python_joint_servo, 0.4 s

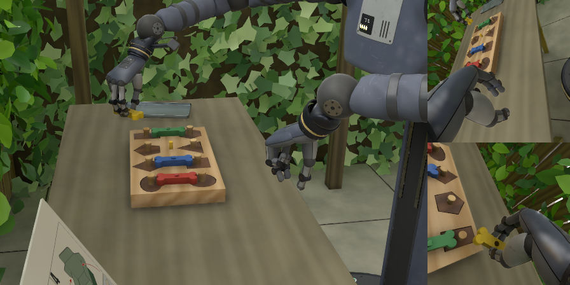R joints 61 64 -73 84 88 -41 -14, 596 -364 95, 3 2 -100, 88 47 3, 16, tips 15 30 124, 24 62 125, 6 62 125, -10 41 57, -21 40 52. L joints 69 64 -87 119 91 -47 -28, 420 169 113, 0 1 -100, -24 97 1, 30, tips 14 -25 125, 24 -69 126, 7 -69 125, -10 -40 66, -21 -39 59. Torso joints 720. Base. Camera 933 959 594, -37 -84 -40, -92 40 1
right.servo_j([1.065, 1.122, -1.279, 1.472, 1.535, -0.718, -0.239])
right.gripper.move(0.016)
right.move_thumb(0.015, 0.030, 0.124)
right.move_index(0.024, 0.062, 0.125)
right.move_middle(0.006, 0.062, 0.125)
right.move_ring(-0.010, 0.041, 0.057)
right.move_little(-0.021, 0.040, 0.052)
left.servo_j([1.212, 1.121, -1.522, 2.071, 1.591, -0.818, -0.495])
left.gripper.move(0.030)
left.move_thumb(0.014, -0.025, 0.125)
left.move_index(0.024, -0.069, 0.126)
left.move_middle(0.007, -0.069, 0.125)
left.move_ring(-0.010, -0.040, 0.066)
left.move_little(-0.021, -0.039, 0.059)
torso.move(0.720)
base.move(0.000, 0.000, 0.000)

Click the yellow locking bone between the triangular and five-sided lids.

right.servo_j([1.040, 1.079, -1.253, 1.587, 1.626, -0.787, -0.456])
right.gripper.move(0.002)
right.move_thumb(0.016, 0.047, 0.119)
right.move_index(0.023, 0.054, 0.123)
right.move_middle(0.005, 0.054, 0.122)
right.move_ring(-0.010, 0.044, 0.056)
right.move_little(-0.022, 0.042, 0.051)
left.gripper.move(0.029)
left.move_thumb(0.015, -0.025, 0.125)
left.move_index(0.024, -0.069, 0.125)
left.move_little(-0.022, -0.039, 0.059)
